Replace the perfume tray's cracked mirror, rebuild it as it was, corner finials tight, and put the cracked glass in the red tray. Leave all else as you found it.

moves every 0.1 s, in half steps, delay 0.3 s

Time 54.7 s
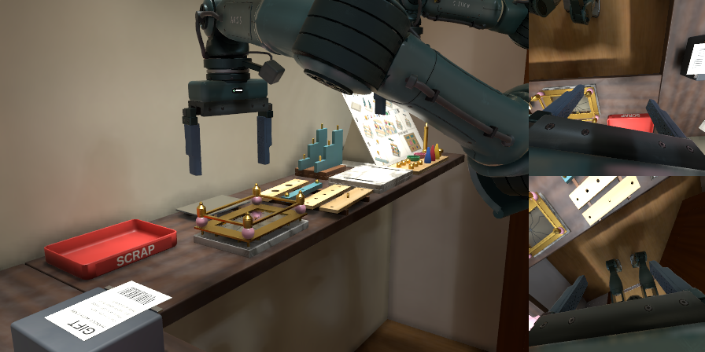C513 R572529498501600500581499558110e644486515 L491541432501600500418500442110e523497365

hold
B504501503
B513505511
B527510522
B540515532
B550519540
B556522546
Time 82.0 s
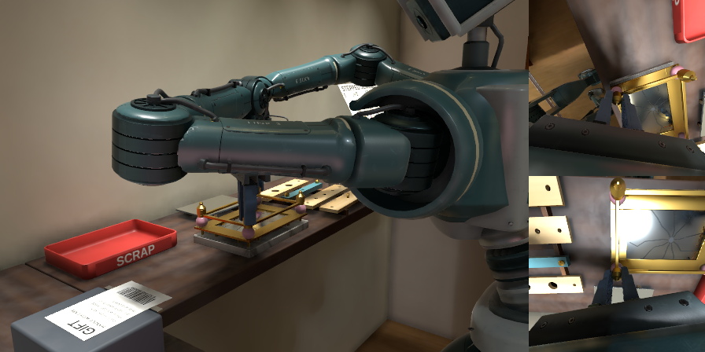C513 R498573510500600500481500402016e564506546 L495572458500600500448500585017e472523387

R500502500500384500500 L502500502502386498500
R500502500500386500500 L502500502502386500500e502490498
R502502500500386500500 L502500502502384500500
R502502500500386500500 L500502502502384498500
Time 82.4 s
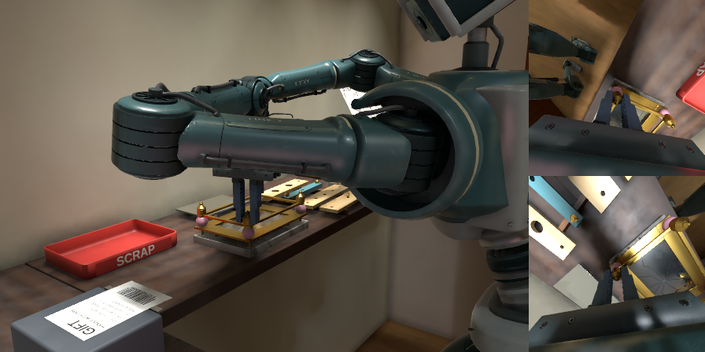C513 R498573510500600500559500420016e563510547 L495572458500600500402500520017e472522387

R502502500500384500500 L500502502502386498500e502492498
R502502500500384500500 L500502502502386498500
R502502500500384498500 L500502502502384500500
R502502500500386498500e500508502 L500502502502384500500
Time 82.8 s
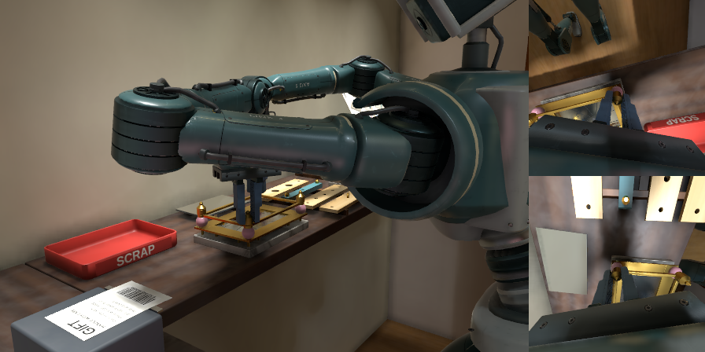C513 R498573510500600500599500488016e563513549 L495572458500600500419500441017e472520387

R502502500500386498500 L500502502502386498500
R502502502500386498500 L500502502502386498500e504486500
R502502502500384498500 L500502502502384500500
R502502502500384498500 L500502500502384500500
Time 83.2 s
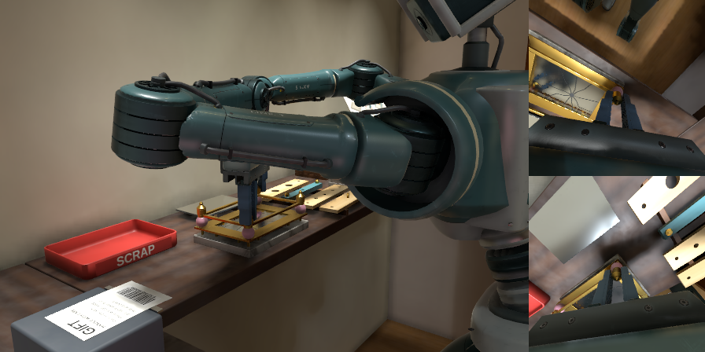C513 R498573510500600500576500565016e563515549 L495572458500600500488500401017e472518387

R502502502500392498500 L500502500502392500500
R502502502502432500500 L500502500502432500500
R502502502502472500500 L500502500502472500500
hold
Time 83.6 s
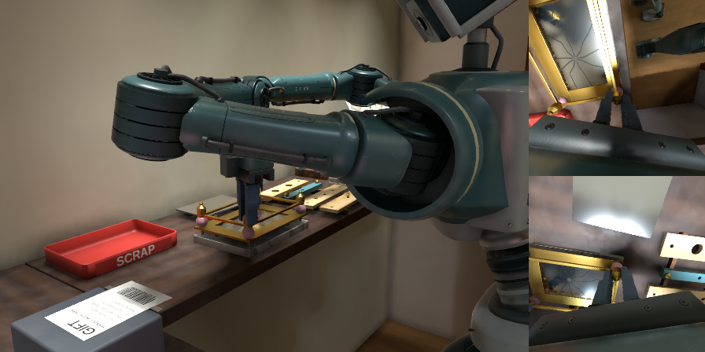C513 R498573510500600500506500600016e563518550 L495572458500600500563500423017e473516387

hold
R502502502500518498510 L500500500500516500510
R502502502500538498500 L500500500500538500500
R500500500500568500500e502484498 L500500500500568500500
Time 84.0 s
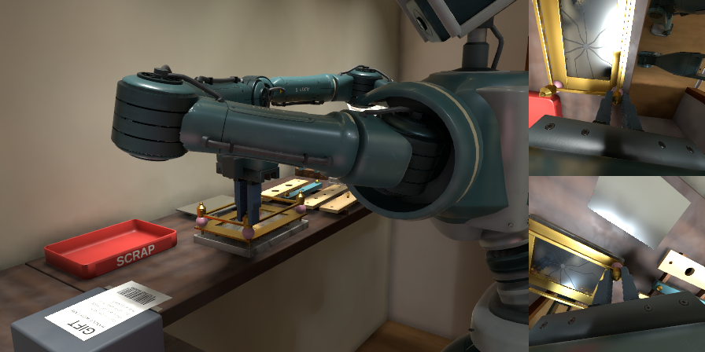C513 R498573510500600500493500600016e563519550 L495572458500600500573500431017e473516387

R500498500502594500500 L500500500500594502500
R500498498500608500500 L500500500500608502500e500500502
R500500500500610500500 L500500500500610502500
R498500500500612500500 L500500500500612500500
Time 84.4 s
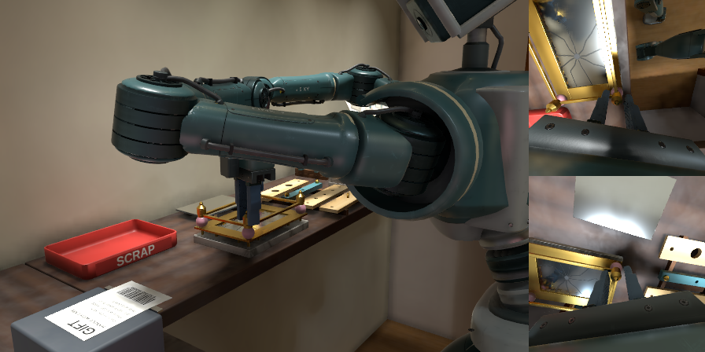C513 R499573510500600501537499593026e563516549 L496572458500600500536500407027e473518387

R500500500500612500500 L500500500498612500500
R500500500500612500500 L498500500498612502500
R500500500500612502500 L500500500500612502500e500504500
R500500500500612502500 L500500500500612500500
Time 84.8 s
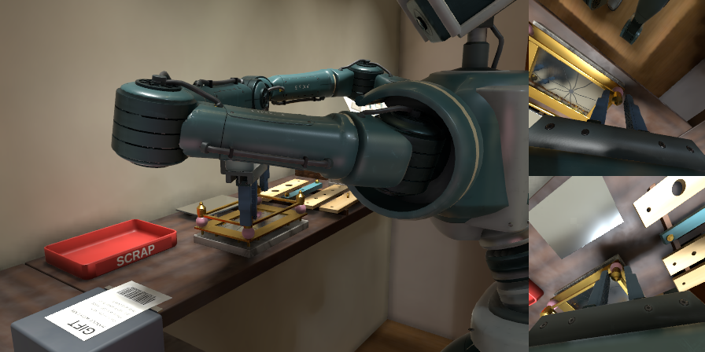C513 R499573510501600500592499539026e563515549 L496572458500600500458500409027e473519387

R500500500500612500500 L500500500500612500500
R500500500500612500500e502484496 L500500500498610502500
R500500500500610500500 L500500500498610502500
R500498498500610500500 L500500500500612500500e500502502
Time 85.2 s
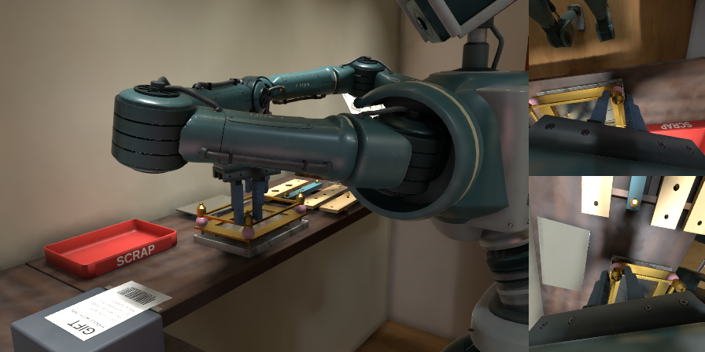C513 R499573510500600500592500461026e563512548 L495572458500600501406501467027e472521387

R500500500500610500500 L500500500500612500500
R500500498500612500500 L500500500500610502500
R500500500500612500500e501480492 L500500500500610502500
R500500500500612500500 L500502500498612502500
